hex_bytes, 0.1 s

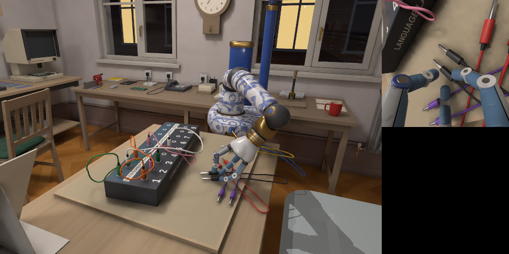R 101 435 710, -62 79 3, 79 62 -4, 25, tips 0 -20 147, 17 10 147, -18 10 147. Base. Camera 478, 0 36 93, 100 -1 0

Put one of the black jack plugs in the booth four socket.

8017F7836800800800D3D800800800800800800800800800800800800
